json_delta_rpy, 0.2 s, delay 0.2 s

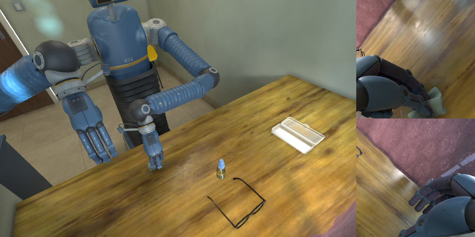R 880 -284 300, 0 0 -100, 100 0 0, 70, tips 15 -1 143, 23 84 142, 6 84 142, -10 85 137. L 791 -158 16, -5 1 -100, -99 10 5, 0, tips 14 -33 144, 23 -48 142, 6 -48 142, -10 -36 57. Camera 1291 -246 660, -70 31 -65, 49 86 -11

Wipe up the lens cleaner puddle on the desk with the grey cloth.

{"right": {"position": {"x": 0.1, "y": 0.2, "z": 0.0}}, "left": {"position": {"x": 25.3, "y": -5.4, "z": -0.1}}}
